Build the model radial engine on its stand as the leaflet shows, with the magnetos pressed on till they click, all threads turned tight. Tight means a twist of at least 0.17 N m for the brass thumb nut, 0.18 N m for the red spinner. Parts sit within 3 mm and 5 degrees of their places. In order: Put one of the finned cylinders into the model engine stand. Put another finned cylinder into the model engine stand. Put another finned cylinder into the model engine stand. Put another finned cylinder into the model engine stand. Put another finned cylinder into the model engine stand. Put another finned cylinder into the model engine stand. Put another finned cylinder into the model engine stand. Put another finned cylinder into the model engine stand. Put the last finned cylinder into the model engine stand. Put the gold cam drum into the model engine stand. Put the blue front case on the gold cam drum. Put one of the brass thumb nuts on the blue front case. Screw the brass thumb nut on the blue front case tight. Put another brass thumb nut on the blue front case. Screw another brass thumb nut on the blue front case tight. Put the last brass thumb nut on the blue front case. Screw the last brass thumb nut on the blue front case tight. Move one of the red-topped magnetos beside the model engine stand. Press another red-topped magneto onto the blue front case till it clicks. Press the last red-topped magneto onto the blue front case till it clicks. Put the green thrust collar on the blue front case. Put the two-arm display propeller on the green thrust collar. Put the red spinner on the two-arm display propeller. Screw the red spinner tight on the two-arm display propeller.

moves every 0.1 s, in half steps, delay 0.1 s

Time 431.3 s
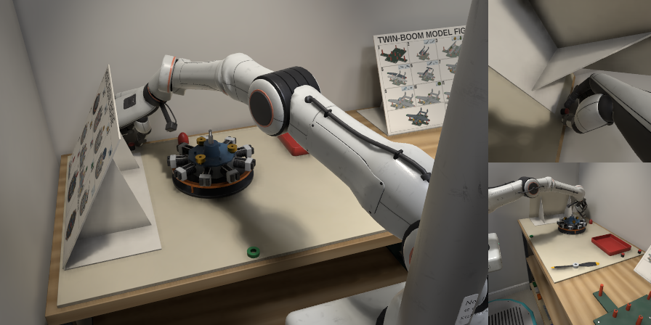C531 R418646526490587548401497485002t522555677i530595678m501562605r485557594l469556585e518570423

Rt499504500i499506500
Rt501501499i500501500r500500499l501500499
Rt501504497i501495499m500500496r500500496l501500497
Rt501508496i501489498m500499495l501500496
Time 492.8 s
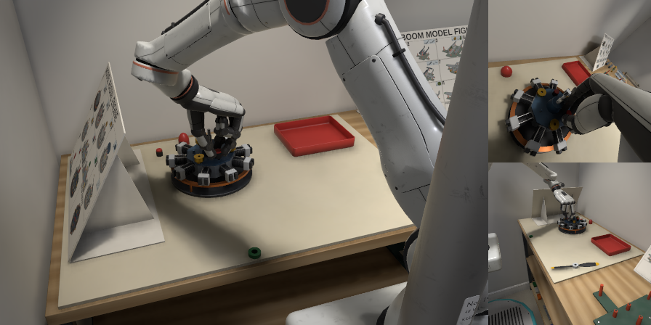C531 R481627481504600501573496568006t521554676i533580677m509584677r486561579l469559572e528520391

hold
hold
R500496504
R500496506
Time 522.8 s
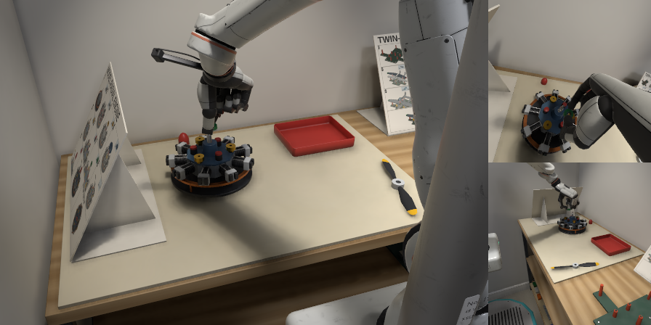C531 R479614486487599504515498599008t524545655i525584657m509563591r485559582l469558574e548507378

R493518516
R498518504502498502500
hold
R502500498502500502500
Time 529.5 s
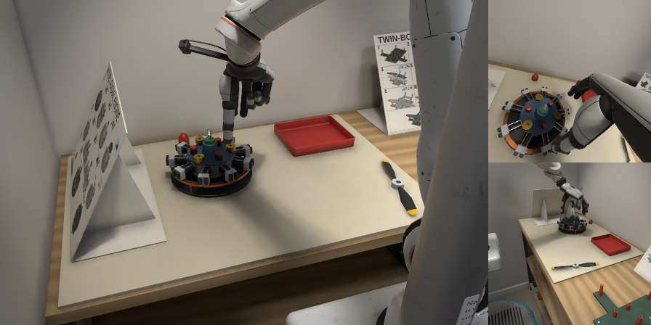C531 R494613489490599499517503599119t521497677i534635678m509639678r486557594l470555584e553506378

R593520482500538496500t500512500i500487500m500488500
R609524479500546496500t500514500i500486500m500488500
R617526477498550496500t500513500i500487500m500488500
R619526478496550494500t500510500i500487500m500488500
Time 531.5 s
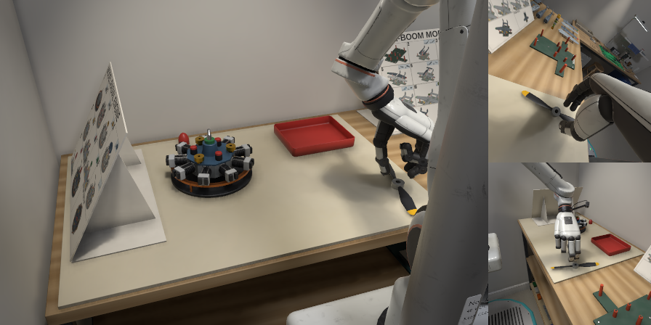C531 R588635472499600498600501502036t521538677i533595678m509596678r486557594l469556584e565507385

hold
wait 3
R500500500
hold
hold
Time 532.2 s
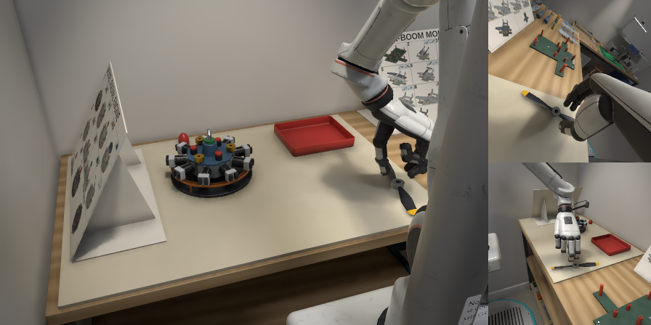C531 R588635472500600498600500502037t521538677i534596678m509596678r486557594l469556584e565507386

hold
R506508508
R511516521
R511526523
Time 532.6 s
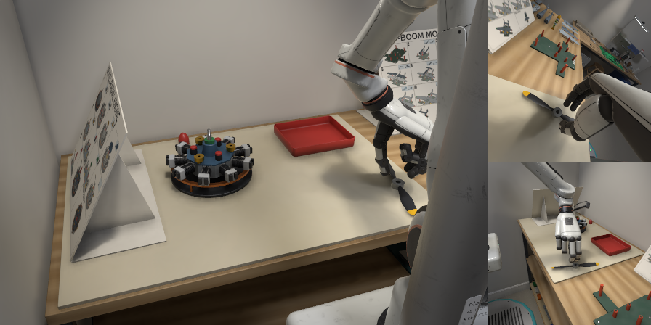C531 R589636473500600498600500502037t521538677i534596678m509596678r486557594l469556584e565507387

R509532518
R506532508
R502528502
R500520498
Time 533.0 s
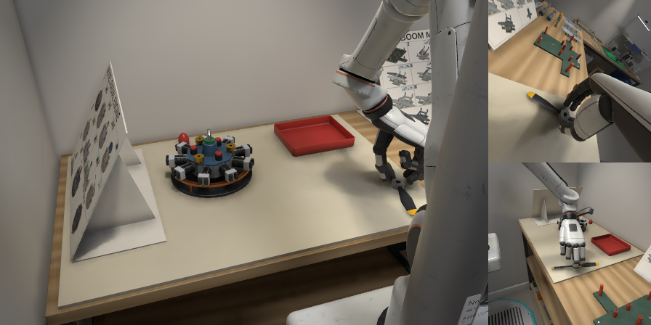C531 R591643477499600498600501502037t521538677i534596678m509596678r486557594l469556584e565511394

R500514498
R500506498
R500502498
hold
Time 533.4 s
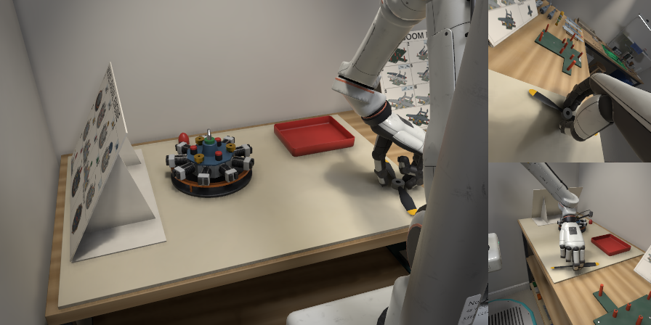C531 R590646477500600498600500502037t521538677i534596678m509596678r486557594l469556584e565512396

hold
Rt500503500i500498500m500496500
Rt500506500i500496500m500494500
Ri500496500
Rt500505500i500495500m500494500
Rt500504500i500496500m500494500
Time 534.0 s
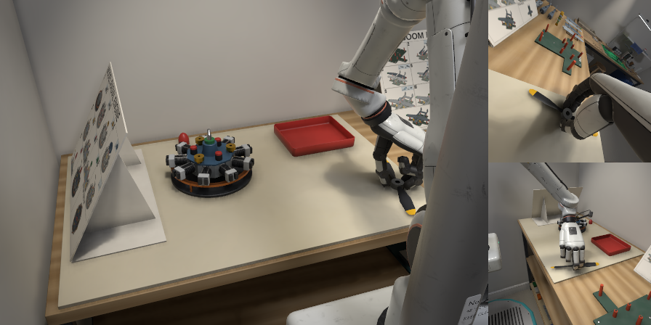C531 R590646476500600498600500502027t522543677i534592678m509591678r486557594l469556584e565512396

Rt500504500i500495500m500498500
Rt500499500i500495500m500500499
Rt500502499i500499500m500497499
Rt500509498i499498499m500493498r500500499l501500499
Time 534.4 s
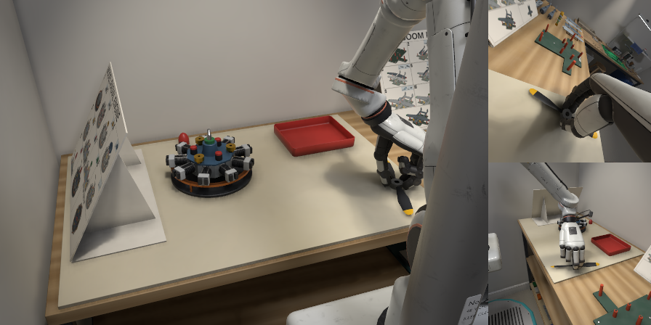C531 R590646476500600498600500502023t522544677i534588678m509589679r486557594l469556584e565512396

Rt501516496i499496498m500492497r500500496l501501496
R500496498t501516496i499495498
R498476498i499494498m499492497r500500496l501501496
R492454500t501515496r500500496l501501497
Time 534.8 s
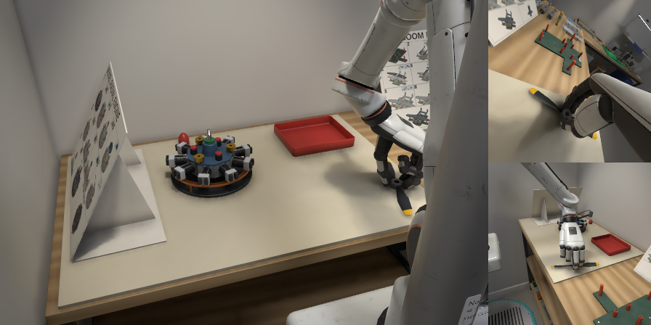C531 R590646476500600498600500502021t522545677i533588678m509587678r486557590l470557581e565512396

R466446502500496500500t501516495i499493498m499491497r500500496l501501497
R434450507500494500500t501517495r500501496l500501497
R405456512500494500500t501519494i499492498m500490496r500501496l500500497
R389464511500492500500t501519494r500501496l500500497
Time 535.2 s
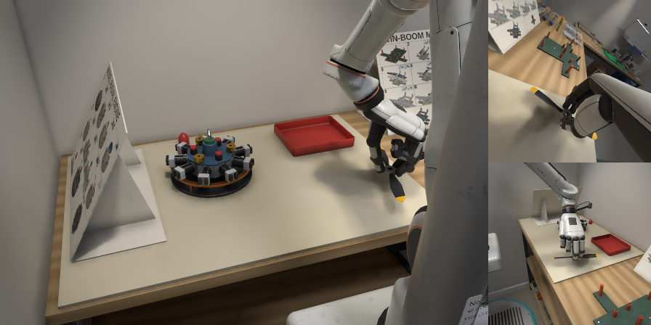C531 R583636477500600499600500504020t522546677i533588678m508587679r486557586l470558577e563509390

R383468513500490500500i499491497r499501496l500501497
R381466512500490502500l500501497
R383466513498490502500r499502498
R381466512498490504500
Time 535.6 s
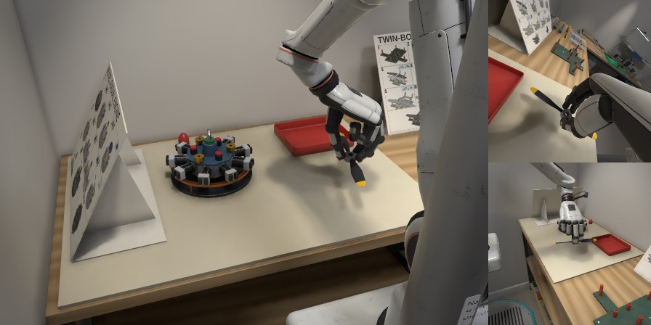C531 R558628480501600499599499511020t522546676i534587678m509587679r486558581l469559573e556510390

R381468514500490504500
R381468512500492502500r500502499
R381466512500492502500
R383466513500490504500
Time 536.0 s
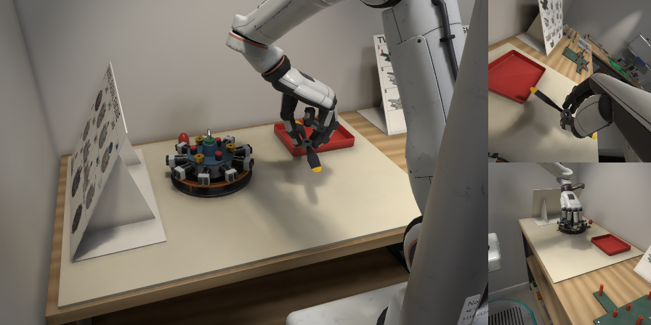C531 R532621484501600499598499517020t522546676i534587678m509587679r486560580l469559572e547513392

R385466513500490504500
R383466515500490502500
R385468515500490502500
R391468513500490504500
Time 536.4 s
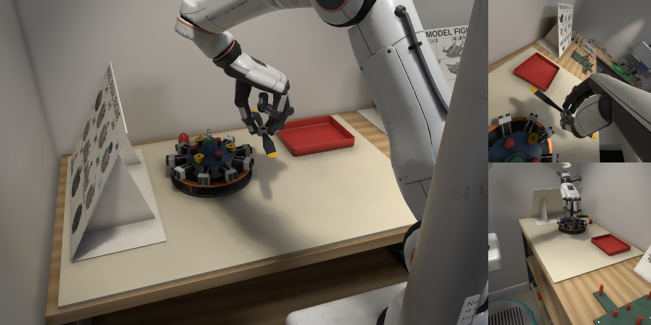C531 R506613487501600499597499524020t522546676i534587678m509587679r486561580l469559572e536520396

R401472511500492504500
R415480510500494502500
R430494509500494502500
R446506505502494502500
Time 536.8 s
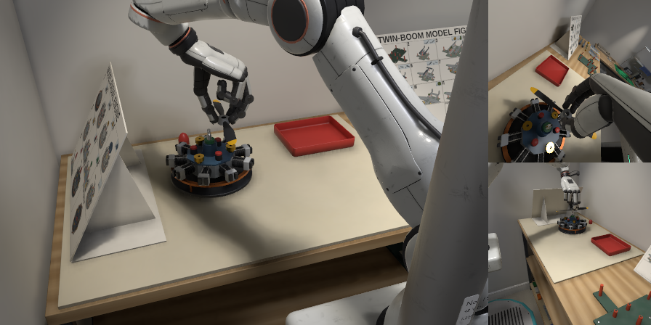C531 R483608489501600498596500530020t522546676i534587678m509587679r486561580l469559572e524530401

R472516505
R490520502
R502514502
R504504500
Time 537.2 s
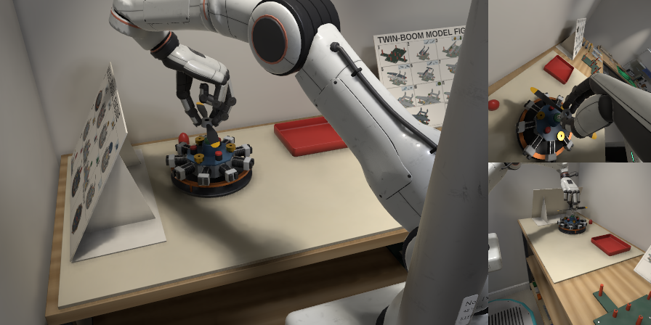C531 R475611490501600499595500532020t522546676i534587678m509587679r486561580l469559572e519536403

R504498498500500502500
hold
R502498500500498502500
R504500500498490500500
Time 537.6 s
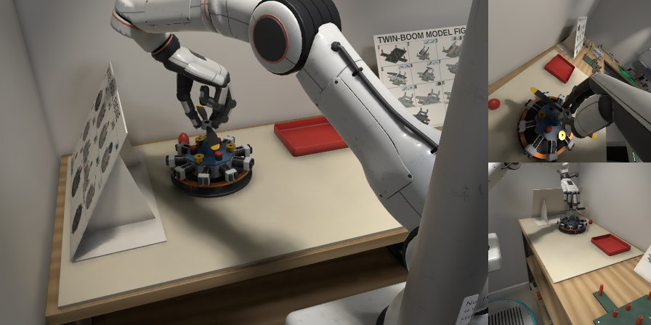C531 R475612490500600498595501532020t522546676i534587678m509587679r486561580l469559572e519536403

R506502500498486500500
R506506498500490502500
R504508498
R502510498
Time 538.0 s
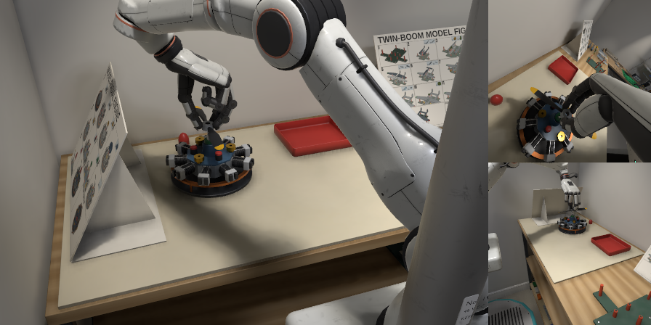C531 R476613491500600497592501539020t522546676i534587678m509587679r486561580l469559572e520533402

R502512500
R504512500
R504510498
R502510498
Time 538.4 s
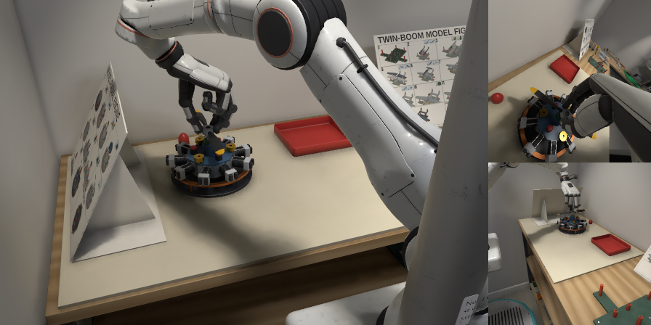C531 R476616491499600497592502539020t522546676i534587678m509587679r486561580l469559572e520534402

R502508498
R502508498
R502512498500500500500
R502510498
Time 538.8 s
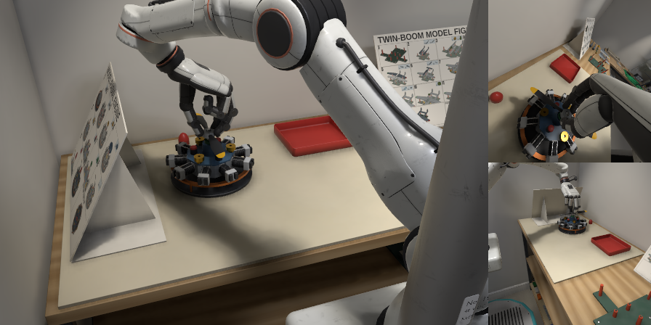C531 R476618491499600497592502539020t522546676i534587678m509587678r486561580l469559572e520534402

R502506498
hold
hold
Rt500514496i498493498m500492497
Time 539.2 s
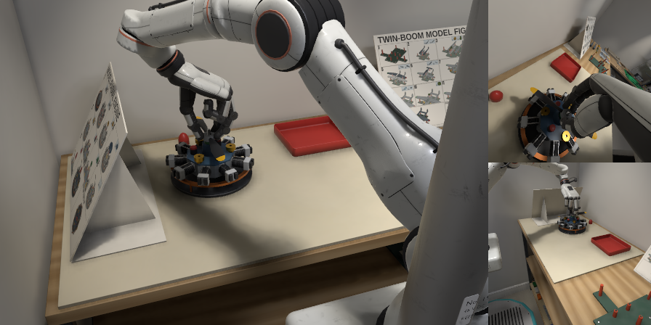C531 R476620491500600498592501539020t522546676i534587678m509587678r486561580l469559572e520534403

Rt500505499i499498499m500497499
Rt500499500i500501500m500501500
Rt500499500i501501500m500501500
Rt500499500i500502500m500502500
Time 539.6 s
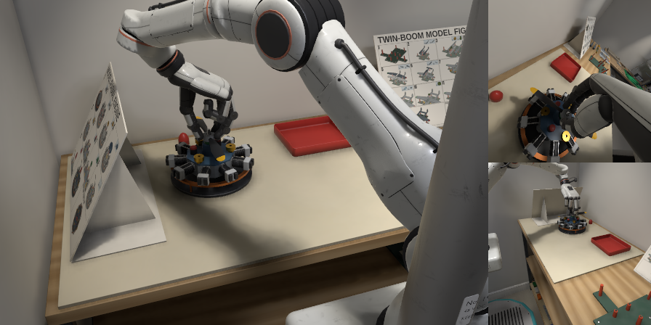C531 R476620491500600498592501539022t522545677i534588678m509588679r486561580l469559572e520534403

Rt500498500i500502500m500502500
Rt500495500i500506500m500507500r500499502l500499502
Rt500492499i500508500m500509499l501496504
Ri500505500m500506499r500497508l501497507
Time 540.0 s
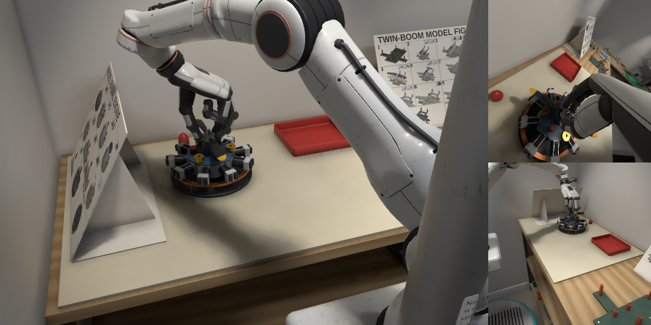C531 R476620491500600497592501539028t522542677i534592678m509591679r486561580l469559573e520535403

Rt500497500r500498506l501499505
R502494498l501500503
R502478498r500500503l501500502
R502456500r500500503l500500502
